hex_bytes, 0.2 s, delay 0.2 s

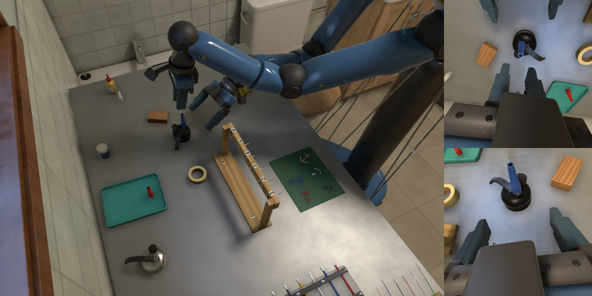R -57 781 704, -68 58 -45, -55 0 83, 94. L -117 677 671, -13 99 0, 32 4 -94, 27. Base. Camera 831, 1 81 59, 100 -2 0

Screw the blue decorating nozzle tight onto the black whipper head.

done
